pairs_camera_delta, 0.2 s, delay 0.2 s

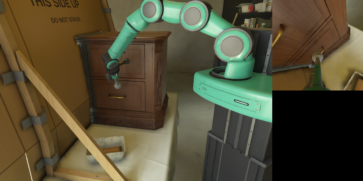R -110 -30 1177, 5 43 90, 64 68 -36, 40. Camera 732, -3 -93 -36

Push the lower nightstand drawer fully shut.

done
